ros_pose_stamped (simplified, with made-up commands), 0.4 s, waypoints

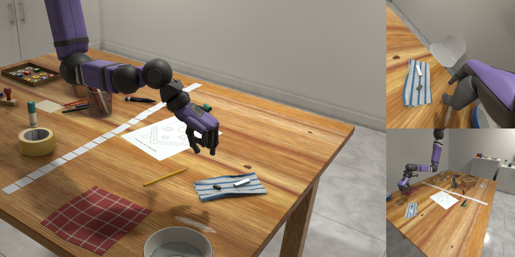R 349 400 153, 5 9 -99, 47 88 10, 11, tips 15 27 122, 15 68 123, 6 36 87, -9 31 79, -18 32 70. Base. Camera 1312 202 727, -87 15 -46, 14 99 6
pose: {position: {x: 0.3487, y: 0.3997, z: 0.1530}, orientation: {x: 0.241, y: 0.969, z: 0.049, w: 0.016}}
gripper: {position: 0.0107}
thumb: {thumb_x: 0.0152, thumb_y: 0.0266, thumb_z: 0.1220}
index: {index_x: 0.0150, index_y: 0.0682, index_z: 0.1229}
middle: {middle_x: 0.0061, middle_y: 0.0364, middle_z: 0.0867}
ring: {ring_x: -0.0087, ring_y: 0.0314, ring_z: 0.0786}
little: {little_x: -0.0178, little_y: 0.0321, little_z: 0.0699}
base: {forward: 0.0000, left: 0.0000, turn_left: 0.000}

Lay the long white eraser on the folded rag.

pose: {position: {x: 0.3494, y: 0.3959, z: 0.1550}, orientation: {x: 0.229, y: 0.972, z: 0.048, w: 0.011}}
gripper: {position: 0.0104}
thumb: {thumb_x: 0.0153, thumb_y: 0.0267, thumb_z: 0.1220}
index: {index_x: 0.0150, index_y: 0.0683, index_z: 0.1228}
middle: {middle_x: 0.0058, middle_y: 0.0359, middle_z: 0.0865}
ring: {ring_x: -0.0087, ring_y: 0.0314, ring_z: 0.0775}
little: {little_x: -0.0176, little_y: 0.0323, little_z: 0.0700}
